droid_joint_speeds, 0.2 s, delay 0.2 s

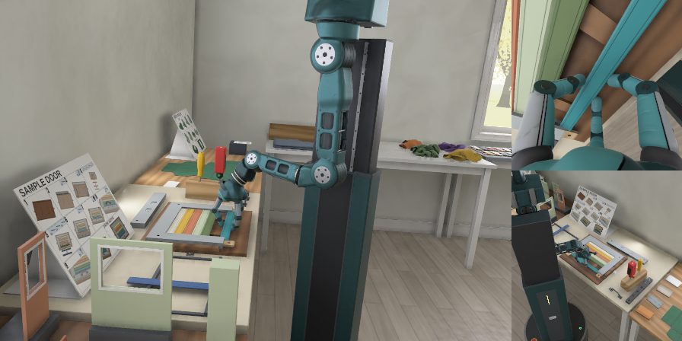R joints 92 -10 105 23 -60 143, 109 -304 828, 1 -2 -100, -49 87 -2, 39, tips 0 -28 153, 24 14 152, -24 14 152. Torso joints 778. Base. Camera 1301 502 1379, -83 -50 -24, -53 85 7

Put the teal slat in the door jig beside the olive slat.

[-0.02, 0.02, -0.02, -0.01, 0.00, 0.02, 0.75, 0.000, -0.014, 0.008, 0.006, 0.010, 0.005, -0.006, 0.010, 0.006, 0.000, 0.000, 0.000, 0.00]
